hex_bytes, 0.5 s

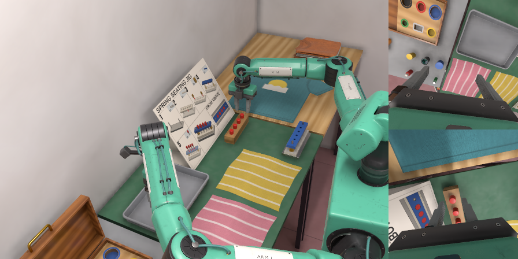R 140 1117 1544, 1 100 -1, 88 -1 -48, 40. L -157 940 908, 0 100 0, 34 0 94, 110. Base. Camera 1200, -4 62 78, 100 6 0

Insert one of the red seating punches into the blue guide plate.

7E47DE9758087F77FFB7C800800800800800800000800800800
